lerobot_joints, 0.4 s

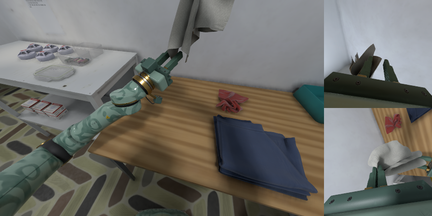R joints 159 7 -97 70 -144 141 116, 532 -94 1331, 64 -40 -65, -56 34 -76, 2. L joints 60 22 -52 119 -9 -30 71, 560 -39 1117, 64 -67 37, 73 68 -1, 31. Torso joints 220. Base. Head 0 47. Camera 199 0 1252, 68 0 -73, 0 -100 0
{"right_j1.pos": 159.2, "right_j2.pos": 7.0, "right_j3.pos": -96.7, "right_j4.pos": 69.5, "right_j5.pos": -144.4, "right_j6.pos": 141.5, "right_j7.pos": 116.4, "right_grip.pos": 2, "left_j1.pos": 59.7, "left_j2.pos": 22.2, "left_j3.pos": -51.9, "left_j4.pos": 118.7, "left_j5.pos": -9.4, "left_j6.pos": -29.8, "left_j7.pos": 71.1, "left_grip.pos": 28, "t1.pos": 219.5, "forward.pos": 0.0, "left.pos": 0.0, "turn_left.pos": 0.0, "pan.pos": -0.1, "tilt.pos": 46.9}

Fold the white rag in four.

{"right_j1.pos": 159.2, "right_j2.pos": 7.0, "right_j3.pos": -96.7, "right_j4.pos": 69.5, "right_j5.pos": -144.4, "right_j6.pos": 141.5, "right_j7.pos": 116.5, "right_grip.pos": 0, "left_j1.pos": 60.4, "left_j2.pos": 21.5, "left_j3.pos": -52.1, "left_j4.pos": 117.7, "left_j5.pos": -9.1, "left_j6.pos": -29.8, "left_j7.pos": 71.0, "left_grip.pos": 28, "t1.pos": 219.5, "forward.pos": 0.0, "left.pos": 0.2, "turn_left.pos": 0.0, "pan.pos": -0.1, "tilt.pos": 46.9}
